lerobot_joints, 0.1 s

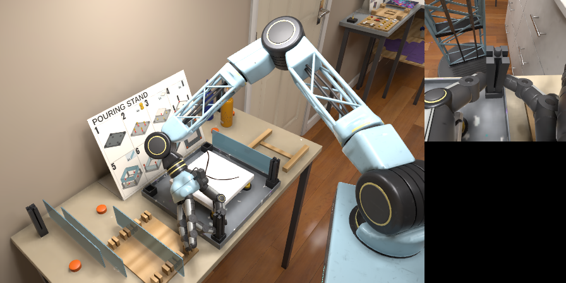R joints 50 70 58 107 -26 83 -40, 475 2 73, -75 34 -57, 41 91 2, 19, tips 0 -23 176, 30 106 172, 0 20 178, -30 96 176. Torso joints 550. Base. Camera 251 622 897, 27 -73 -62, -94 -35 0
{"j1.pos": 50.5, "j2.pos": 70.0, "j3.pos": 57.9, "j4.pos": 107.5, "j5.pos": -25.5, "j6.pos": 83.0, "j7.pos": -39.9, "grip.pos": 13, "thumb_x.pos": 0.0, "thumb_y.pos": -22.7, "thumb_z.pos": 175.8, "index_x.pos": 30.3, "index_y.pos": 106.0, "index_z.pos": 171.6, "middle_x.pos": 0.0, "middle_y.pos": 19.7, "middle_z.pos": 177.9, "ring_x.pos": -30.3, "ring_y.pos": 95.7, "ring_z.pos": 176.0, "t1.pos": 550.3, "forward.pos": 0.0, "left.pos": 0.0, "turn_left.pos": 0.0}

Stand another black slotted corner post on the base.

{"j1.pos": 50.5, "j2.pos": 69.9, "j3.pos": 57.9, "j4.pos": 107.5, "j5.pos": -25.5, "j6.pos": 83.0, "j7.pos": -39.9, "grip.pos": 3, "thumb_x.pos": 0.0, "thumb_y.pos": -18.8, "thumb_z.pos": 174.8, "index_x.pos": 30.3, "index_y.pos": 107.4, "index_z.pos": 171.4, "middle_x.pos": 0.0, "middle_y.pos": 13.7, "middle_z.pos": 175.9, "ring_x.pos": -30.3, "ring_y.pos": 96.0, "ring_z.pos": 175.9, "t1.pos": 550.2, "forward.pos": 0.2, "left.pos": 0.0, "turn_left.pos": 0.0}
